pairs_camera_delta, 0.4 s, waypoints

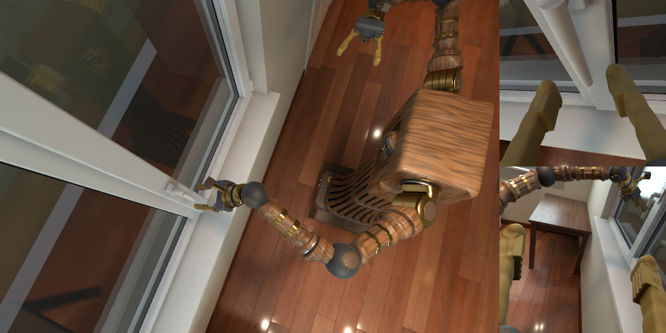R 341 -348 841, -39 91 -15, -91 -35 23, 100. L -152 96 849, -79 10 61, 9 -96 27, 45. Camera 2179, -11 -28 -95

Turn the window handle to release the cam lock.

R: position x=+0 y=+0 z=+0 | L: position x=-40 y=+5 z=+35 rotation rx=+0.0 ry=+0.6 rz=-0.4 grip=-41
